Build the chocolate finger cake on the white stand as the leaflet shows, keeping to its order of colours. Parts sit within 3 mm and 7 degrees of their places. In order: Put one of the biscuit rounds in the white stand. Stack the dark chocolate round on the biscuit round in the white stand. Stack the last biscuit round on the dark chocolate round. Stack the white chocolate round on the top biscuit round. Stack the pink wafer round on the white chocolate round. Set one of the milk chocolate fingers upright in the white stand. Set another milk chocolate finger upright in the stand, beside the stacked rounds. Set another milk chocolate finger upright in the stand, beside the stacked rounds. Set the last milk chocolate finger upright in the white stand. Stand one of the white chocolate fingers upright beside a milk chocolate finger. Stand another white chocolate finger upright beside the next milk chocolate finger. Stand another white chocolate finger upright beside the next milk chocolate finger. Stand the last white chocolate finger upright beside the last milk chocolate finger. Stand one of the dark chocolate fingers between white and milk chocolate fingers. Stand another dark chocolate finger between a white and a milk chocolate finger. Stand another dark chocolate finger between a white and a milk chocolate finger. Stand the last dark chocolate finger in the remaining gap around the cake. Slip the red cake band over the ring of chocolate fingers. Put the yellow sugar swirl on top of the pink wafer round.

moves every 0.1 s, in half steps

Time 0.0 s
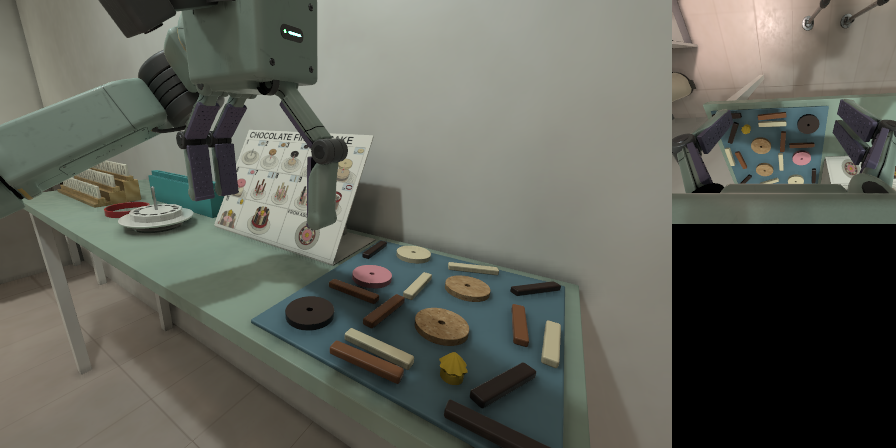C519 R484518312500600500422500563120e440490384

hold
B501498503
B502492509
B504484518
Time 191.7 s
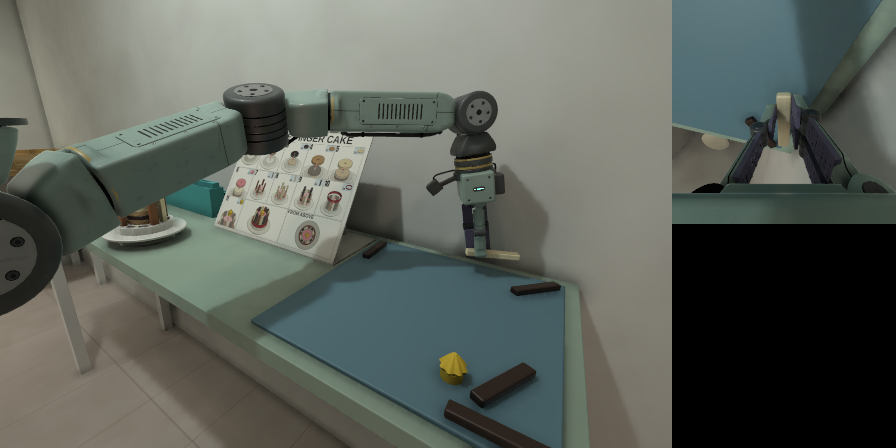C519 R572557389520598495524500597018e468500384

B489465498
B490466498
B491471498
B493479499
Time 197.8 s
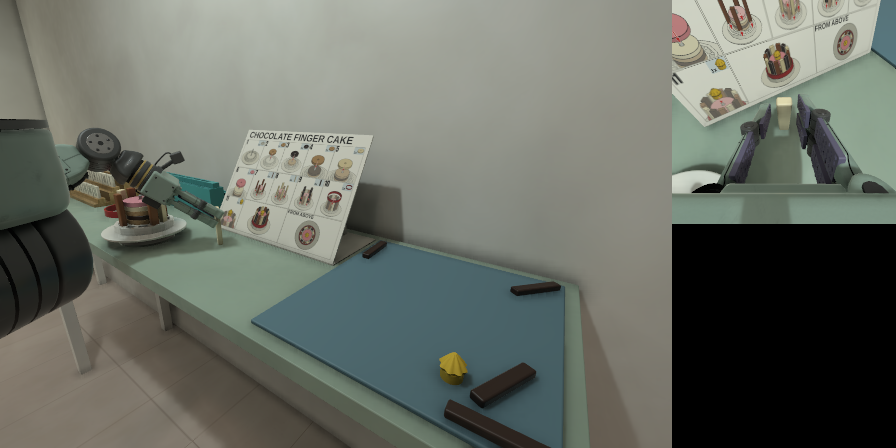C519 R427554428568567530540500408034e348547330

R508490508476544568500
R508492506482562570500
R510492504490576572500
R510492504500582572500
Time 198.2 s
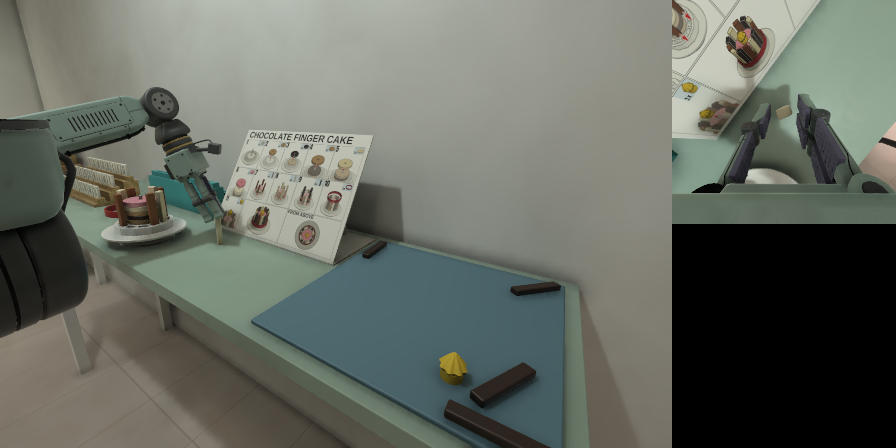C519 R429552429539592502503501400034e359520354

R510494502508584564500
R506498500514584550500
R502502498512584532500
R502500498508582516500e512478506
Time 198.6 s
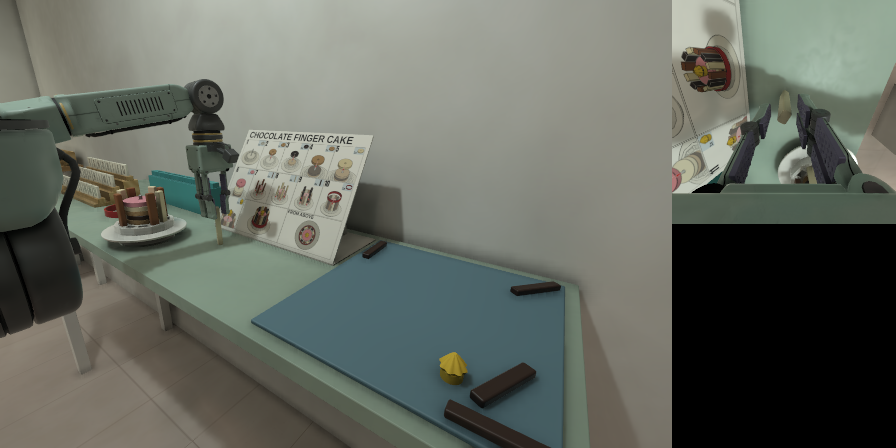C519 R430551429501600499439500421034e369508365

R502500500504576504500e504474496
R500500500502562500500
R498502500500546500500
R500502500500526500500
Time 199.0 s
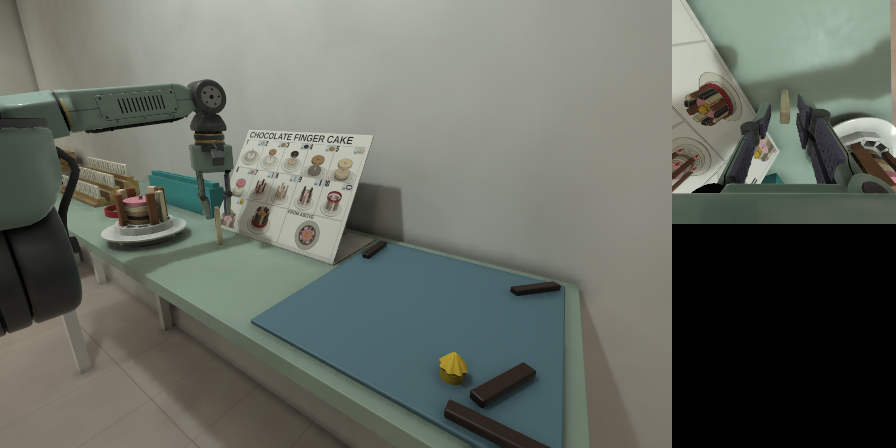C519 R430551430500600500412500452034e370506364

R500500500500512500500
hold
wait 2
R498500500
R496498500500500500476
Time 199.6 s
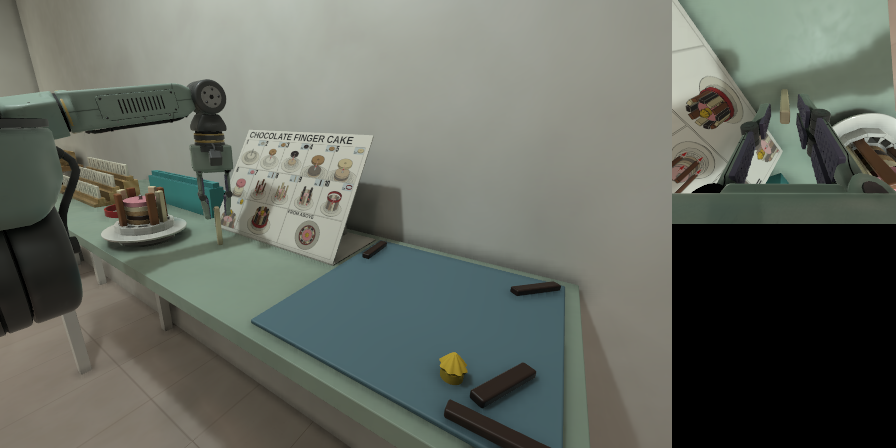C519 R430551429500600500411500455034e370506364

hold
hold
hold
hold
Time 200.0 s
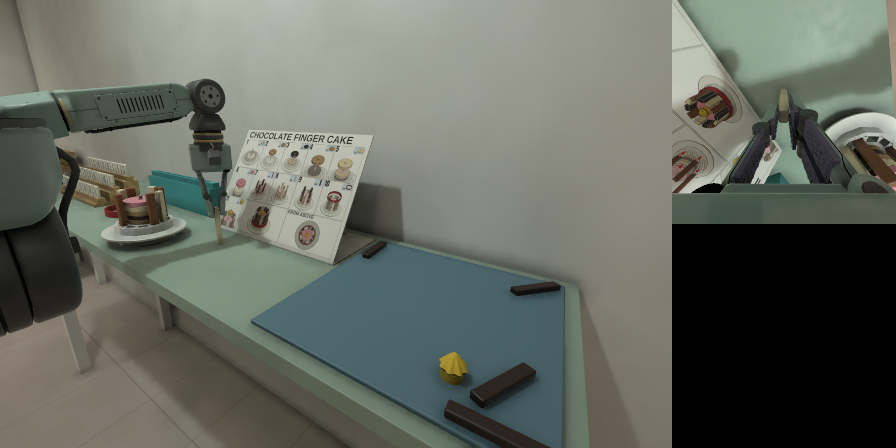C519 R430551429500600500411500455012e370506364

R500500500500500500497
hold
R500500500500500500497
R498498500500498500500
R492486496500494500500
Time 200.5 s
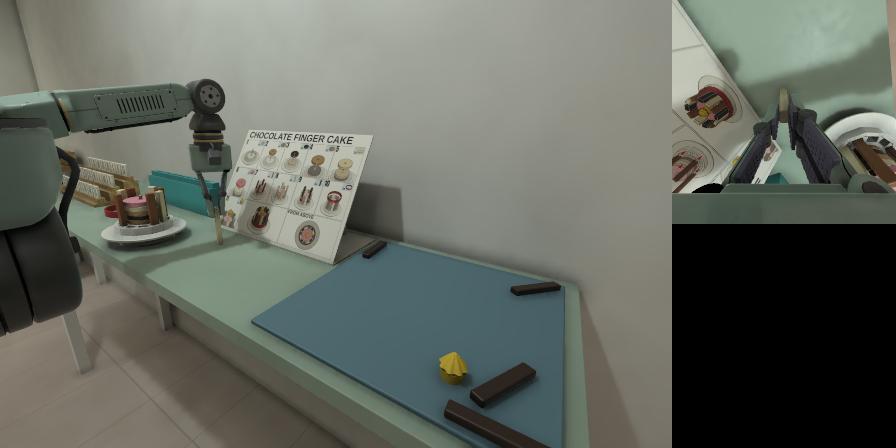C519 R430551429500600500411500454012e370506364

R478470492500488500500
R448442484500470500500
R416422475500452500500
R392430467500438500500
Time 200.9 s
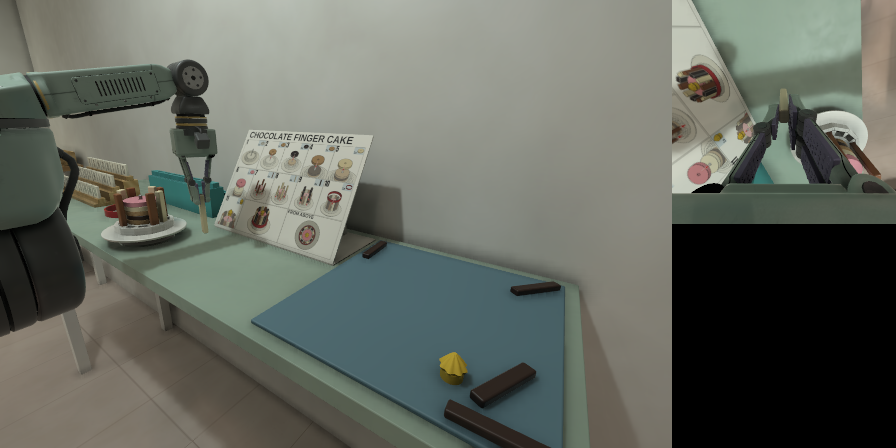C519 R420540427500600500422500437012e366500357

R382458463500432500500
R380486463498432500500
R378498465498432500500
R388502481500436500500
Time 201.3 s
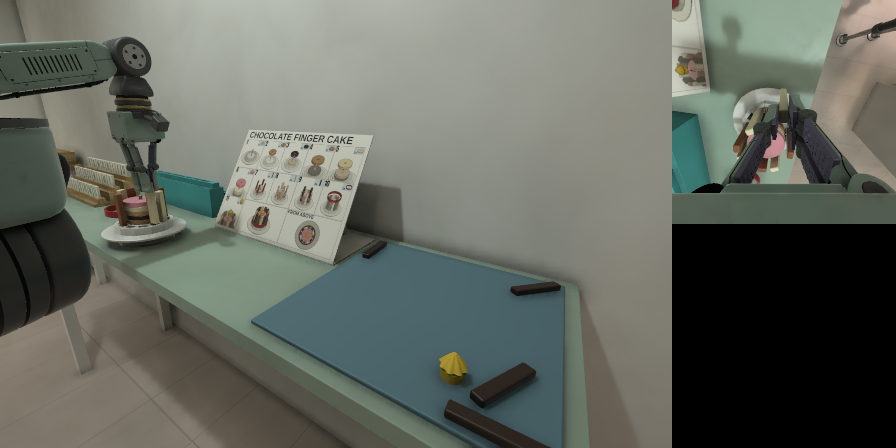C519 R394535419500600500461500408012e356497341

R402502501500442500500
R434502512500462502500
R466502512500480502500
R486500506500492502500
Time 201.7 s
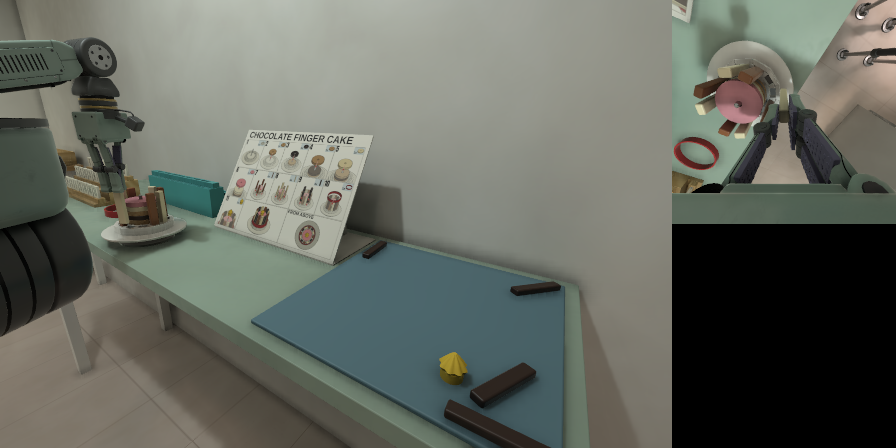C519 R380535420500600500490500400012e354497336

hold
hold
hold
R502500506
R502500512
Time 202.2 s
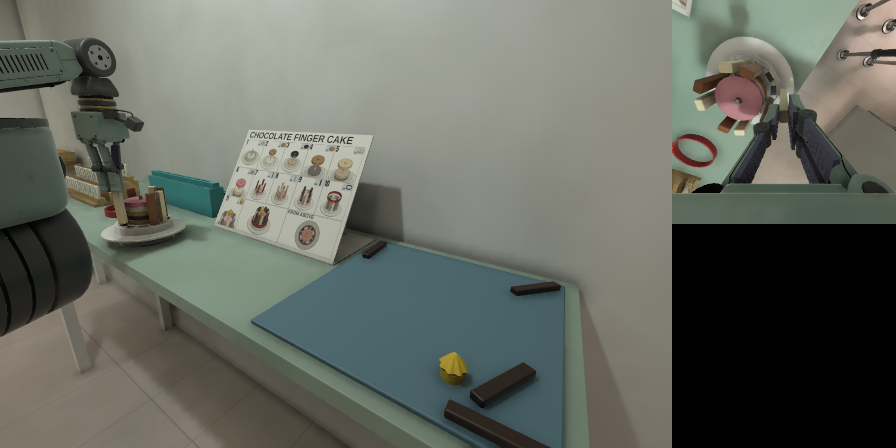C519 R379535421500600500491500400012e354497337

R502502522
R502506526
R502516522
R500524512
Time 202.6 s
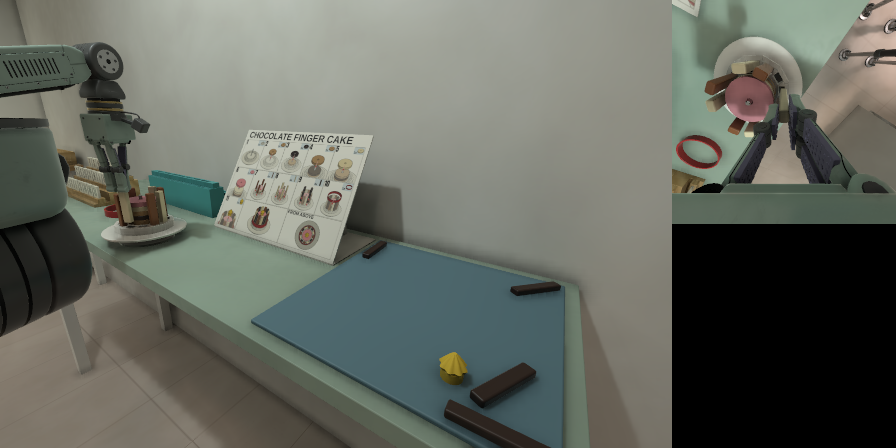C519 R379536425500600500491500400012e356497341

R500532504
R500534500
R500526500
R500512500
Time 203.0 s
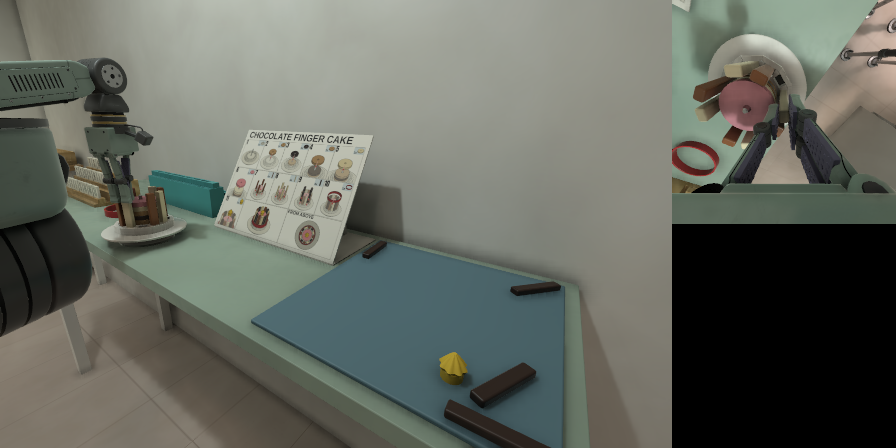C519 R379543426500600500491500400012e355500341

hold
R500502500
hold
hold
R500500500500500500510
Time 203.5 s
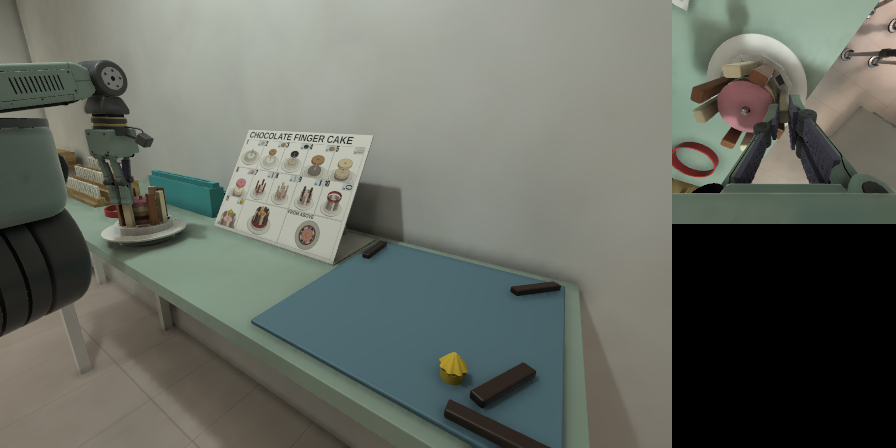C519 R379543426500600500491500400012e355501341

hold
hold
hold
R500498500
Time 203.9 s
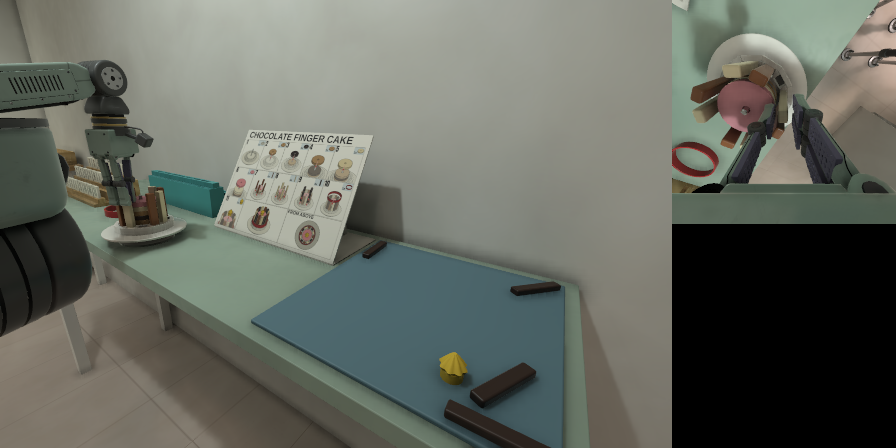C519 R379543426500600500491500400022e355501341

R500486500
R502472500
R504460498
R510456492500500500512
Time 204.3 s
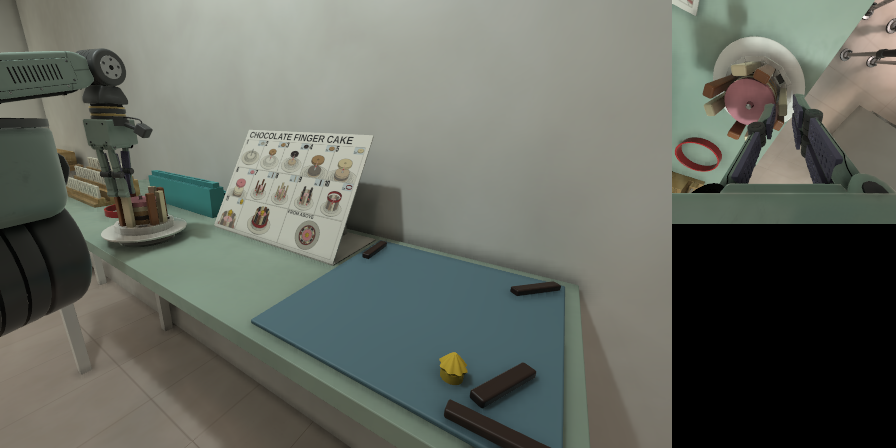C519 R380537426500600500491500400022e356498341

R532468476500502500500
R554488458500504502500
R578498444500506504500e496480472
R592500431500508504500
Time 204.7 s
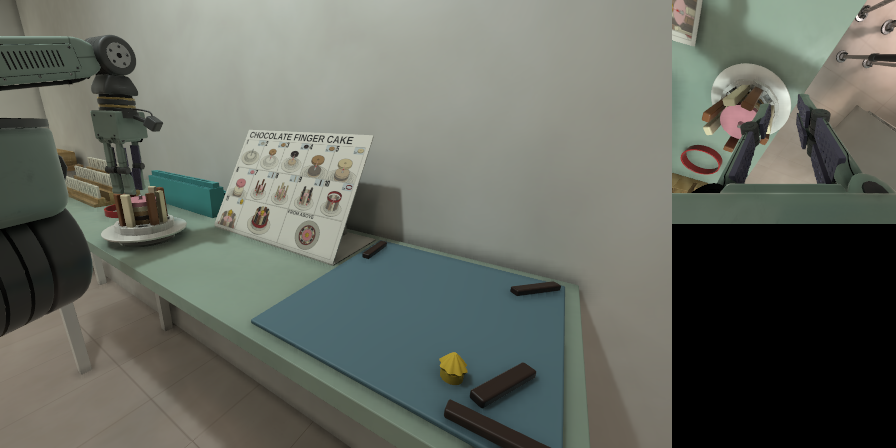C519 R392534416497600501488500401034e355494337

R602500425500510502500
R602500423500510502500
R604500423498510502500e504494502
R604500423498508502500e504508520
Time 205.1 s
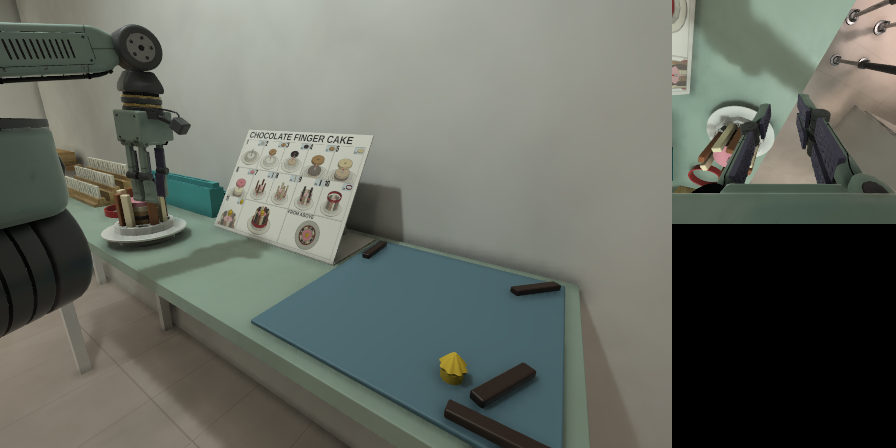C519 R413534400495600502481501402034e356491334

R602500425498508502500
R602502423498510502500
R602500423500510502500e522496542
R602500423500508502500e530498556
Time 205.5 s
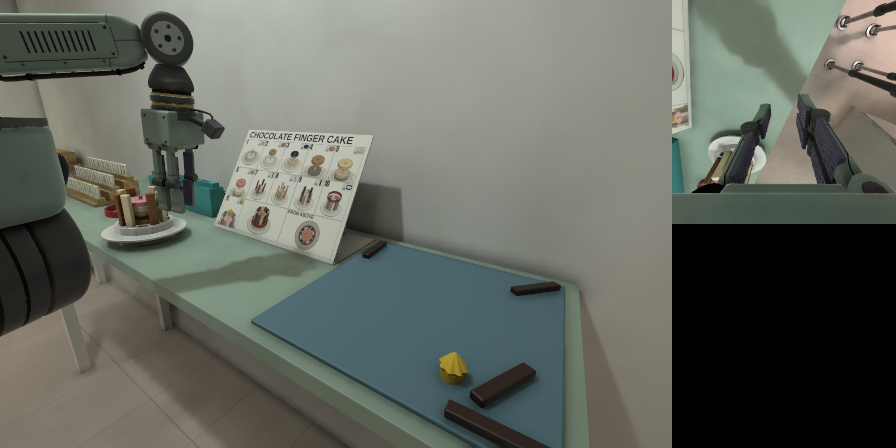C519 R434534384492600503475501403034e359490340

R604500425498508502500e542492566
R606500423498510502500e554490576
R604500423500510502500
R604500423500510502500e578474573
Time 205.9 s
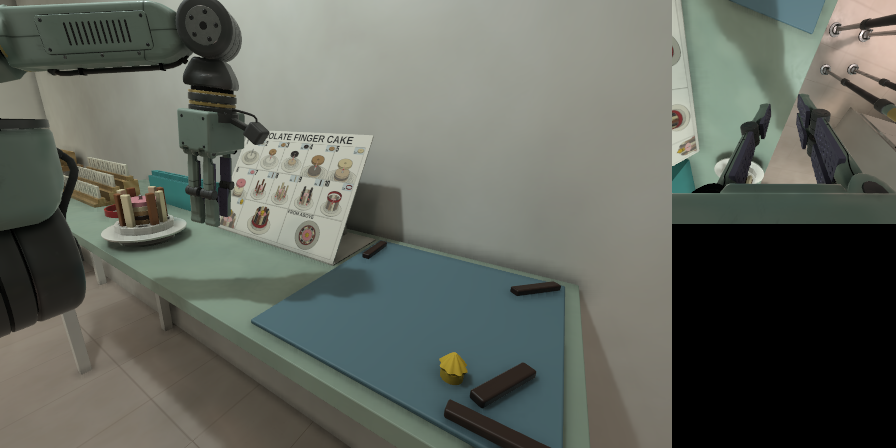C519 R455534368490599504468501405034e370486354

R602500423500508502500e595486585
R605500421500510500500e613500597
R604502425500510500500e629504591
R602500425500508502500e645508585
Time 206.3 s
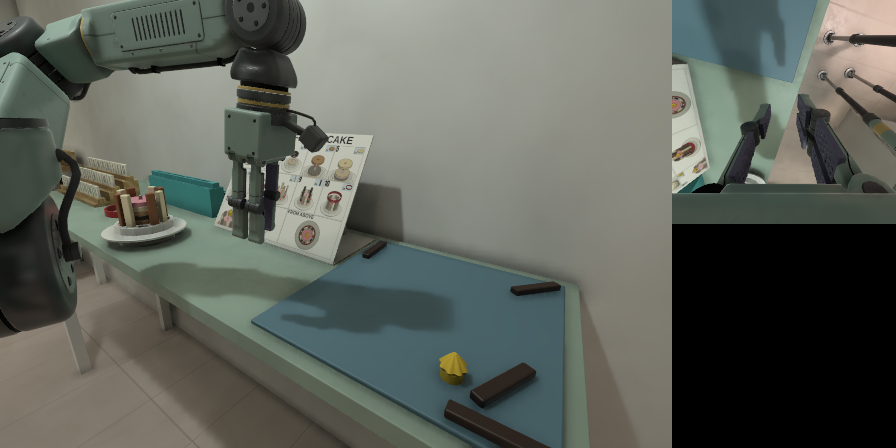C519 R476535352488599506462501408034e393484372

R602500423500508502500e652500565
R603500421500510502500e662502549
R602500423500510502500e664510533
R606500423500510502500e666504513
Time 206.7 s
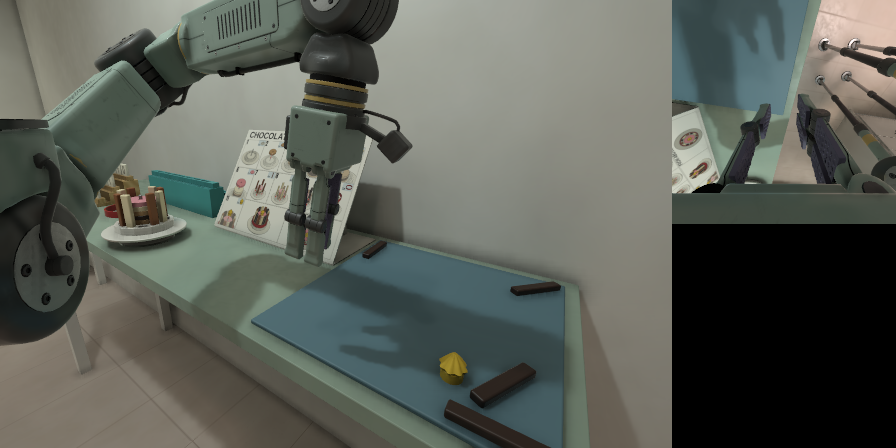C519 R497534336486599507456500410034e427484382

R604502425500508502500e662510499
R600506425500508500500e646506481
R604526423500510500500e640504467
R604546425502510500500e642528463
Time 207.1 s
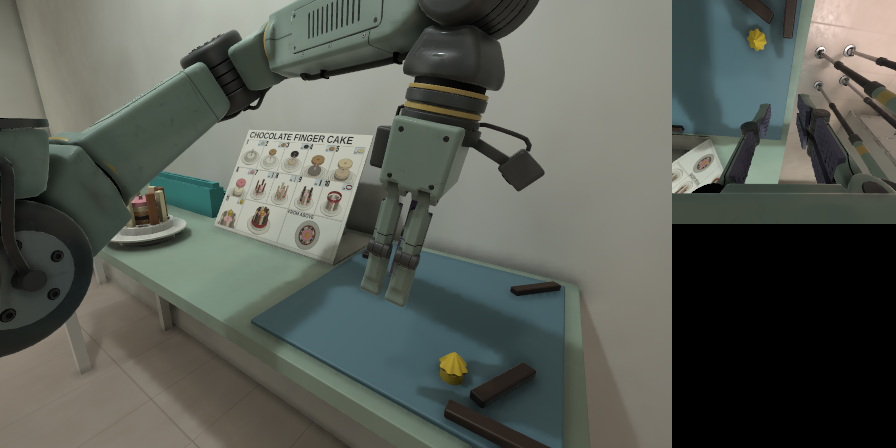C519 R518538320484598509450500413034e459485378

R602568425502508502500e642550459
R600584425500508502500e628550451
R594588431500508500500e610544445
R582582439502508498500
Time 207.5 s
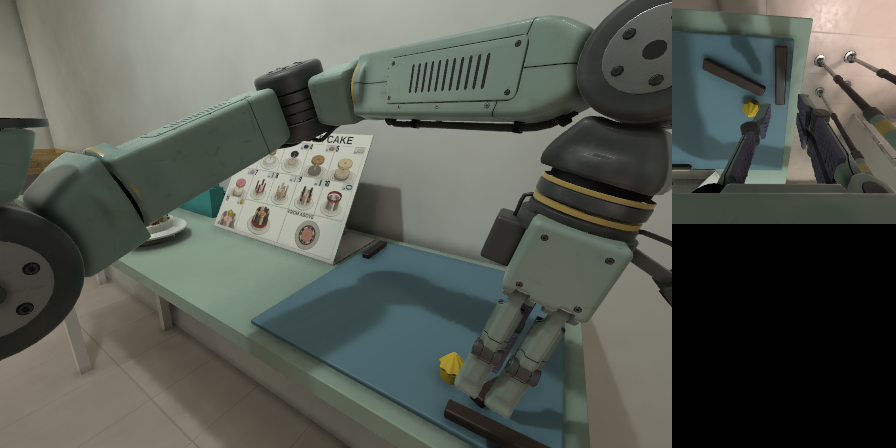C519 R537554304482598511445499416034e486494367

R558560458502506498500
R532534478
R512514494
hold
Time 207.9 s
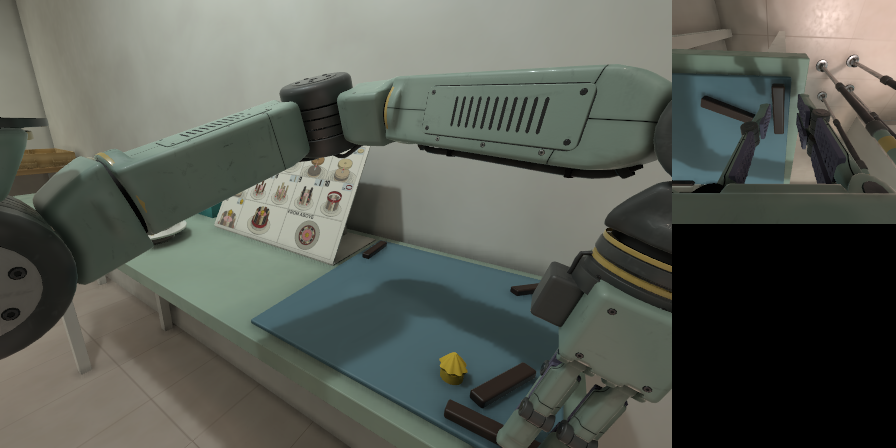C519 R543561300483598512444500417034e495499361

hold
hold
R504510508
R508522514
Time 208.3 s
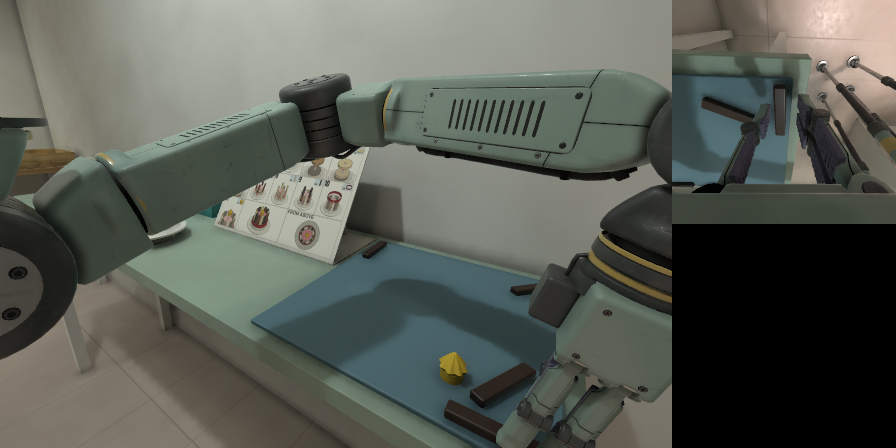C519 R543561300483598512444500417034e495499361

R506530512
R502526504500502500500
R500516498
hold
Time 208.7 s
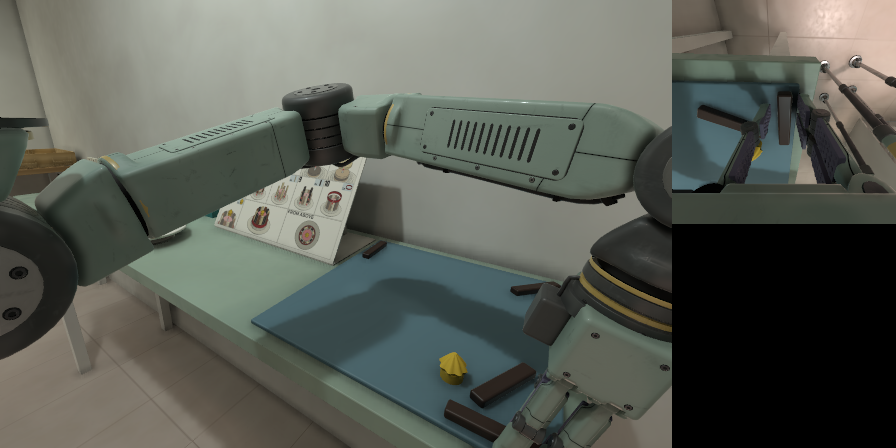C519 R544567302483598512443500418034e495502362

hold
R500502500500500500481
hold
hold
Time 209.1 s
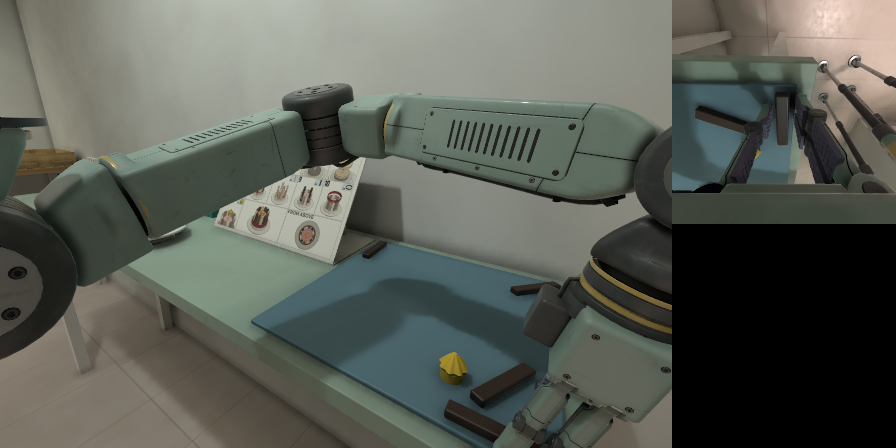C519 R544567301483598512443500418024e495502362

hold
hold
hold
R500500502
R500500502500500500496
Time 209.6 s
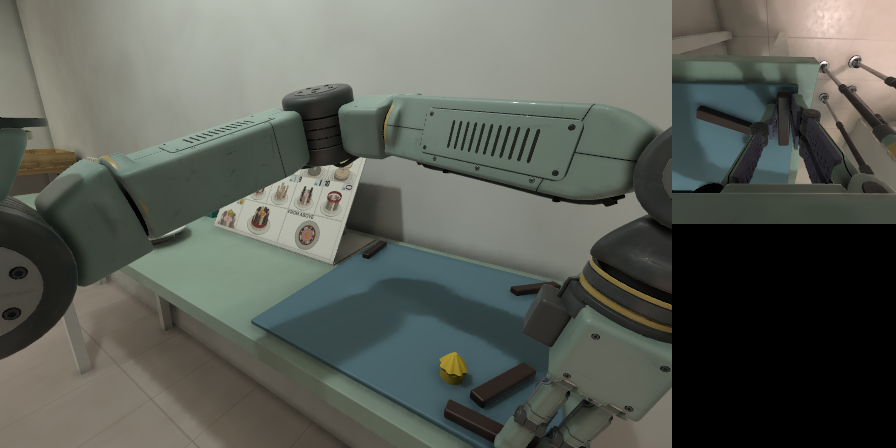C519 R544567302483598512443500418018e495502362

hold
hold
hold
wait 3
R500488502
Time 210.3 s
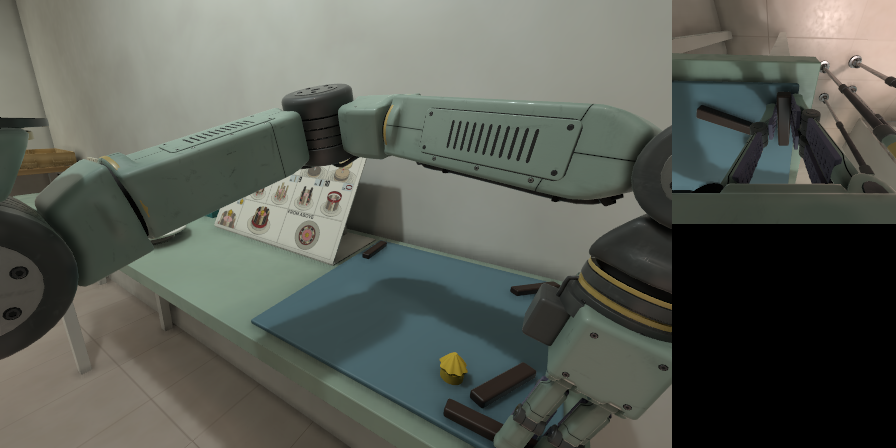C519 R544567302483598512443500418018e495502362

R496472506500498500500
R482442522500494500500
R462418540500490500500
R442416566500484500500
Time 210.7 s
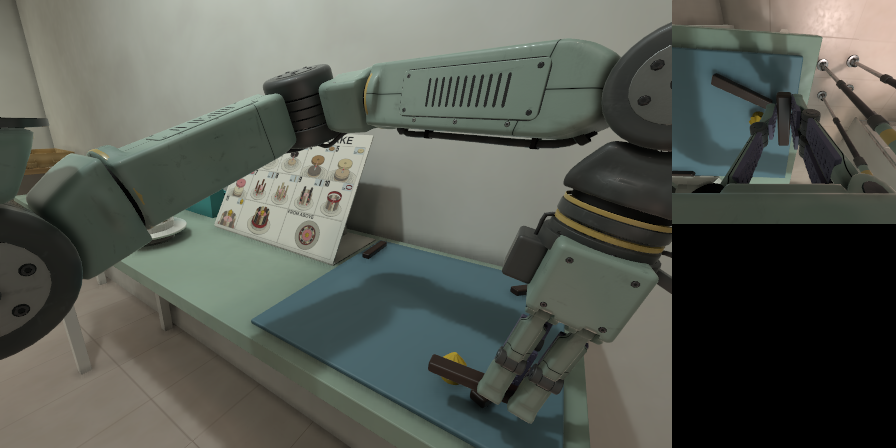C519 R539553308483598511447501415018e489496366

R429432582500480502500
R421462593500478502500
R419486593500478502500
R419498595500478502500
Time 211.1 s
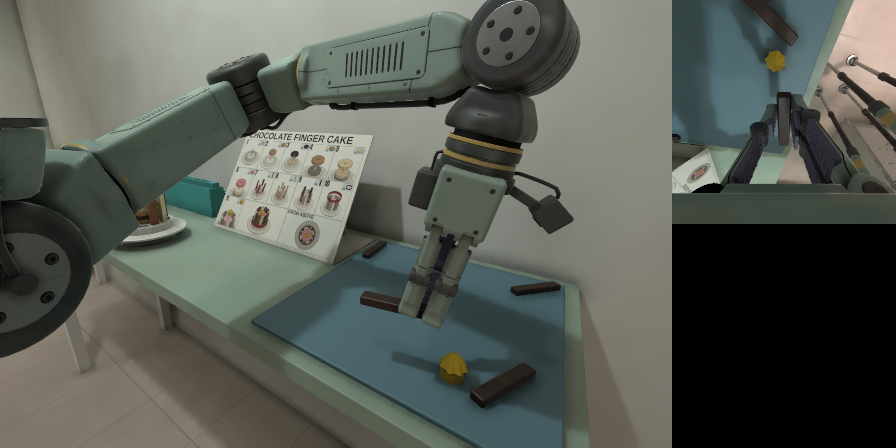C519 R523546327482598508461500408018e467491378

R419500595500478502500
R419500595500478500500
R417500595498478496500e370524529
R413500597496476482500e336544525
